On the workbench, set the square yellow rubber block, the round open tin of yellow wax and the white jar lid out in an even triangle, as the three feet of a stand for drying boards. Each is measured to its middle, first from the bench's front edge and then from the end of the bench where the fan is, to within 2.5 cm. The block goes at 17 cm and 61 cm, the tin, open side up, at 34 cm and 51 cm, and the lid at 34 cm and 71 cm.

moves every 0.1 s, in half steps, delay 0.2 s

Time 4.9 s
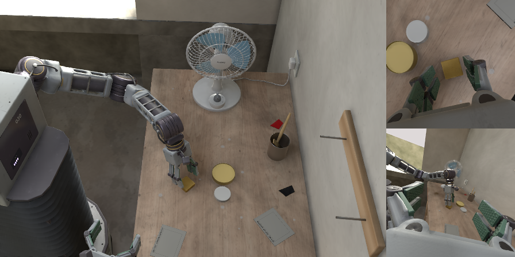C551 R451789387536507593593498464112e349842348 L497848468522595477429500430064e432827561

L498502499
hold
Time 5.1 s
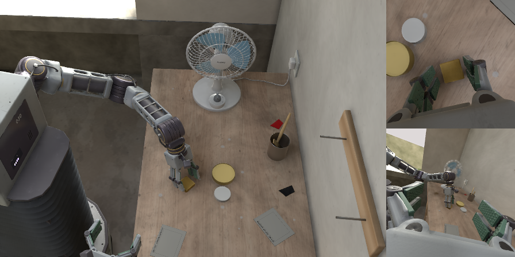C551 R451789387536507593593498464112e349842348 L498850467522595477429499429064e432828560

L499498502
hold
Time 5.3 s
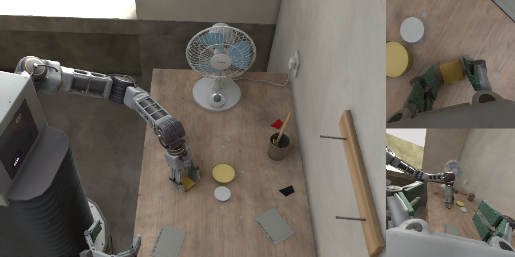C551 R451789387536507593593498464112e349842348 L498850467523595477429499430064e432828560

hold
L498496501500500500477
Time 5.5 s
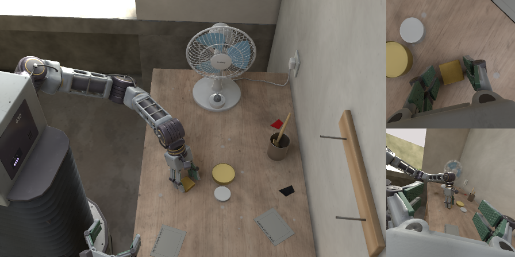C551 R451789387536507593593498464112e349842348 L498851467523595477429500430064e432828560

hold
hold
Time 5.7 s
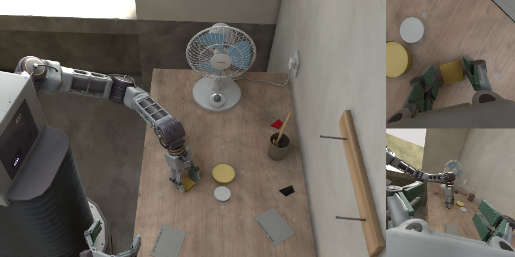C551 R451789387536507593593498464112e349842348 L498851467523595477429499430064e432828560

L499498504
hold
